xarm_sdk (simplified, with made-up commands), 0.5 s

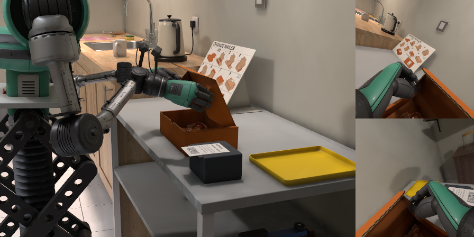R 489 -87 954, 87 27 -42, 34 -93 11, 0, tips 18 35 124, 23 50 125, 5 50 123, -12 54 121, -28 48 110. L 488 157 952, 87 -27 -40, -34 -93 -12, 0, tips 18 -39 124, 21 -56 125, 4 -51 124, -12 -56 121, -27 -51 109. Base. Camera -42 -1318 1249, 32 91 -26, 94 -33 0
right.set_servo_cartesian([489.3, -87.0, 953.6, 165.3, -64.6, 33.6])
right.set_gripper_position(0)
right.move_thumb(17.9, 35.2, 124.3)
right.move_index(22.6, 50.0, 125.5)
right.move_middle(4.7, 49.6, 122.7)
right.move_ring(-12.4, 53.9, 120.5)
right.move_little(-28.0, 48.5, 109.5)
left.set_servo_cartesian([488.1, 156.7, 952.3, -163.4, -65.0, -35.2])
left.set_gripper_position(0)
left.move_thumb(18.3, -39.5, 123.9)
left.move_index(20.7, -55.8, 125.2)
left.move_middle(4.3, -51.4, 124.4)
left.move_ring(-12.4, -55.9, 121.2)
left.move_little(-27.3, -50.7, 109.3)
base.move(0.0, 0.0, 0.0)

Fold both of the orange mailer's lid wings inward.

right.set_servo_cartesian([468.5, -83.8, 913.8, 150.1, -69.4, 50.3])
right.move_thumb(15.7, 49.4, 119.2)
right.move_index(20.1, 38.4, 121.1)
right.move_middle(4.7, 49.7, 122.7)
right.move_ring(-12.4, 53.7, 120.4)
left.set_servo_cartesian([468.6, 153.3, 913.1, -149.9, -69.6, -50.2])
left.move_thumb(14.6, -51.6, 118.9)
left.move_index(19.7, -43.6, 121.2)
left.move_middle(4.3, -50.4, 123.7)
left.move_ring(-12.4, -54.6, 121.2)
left.move_little(-27.4, -51.0, 109.3)
base.move(0.2, 0.0, 0.0)
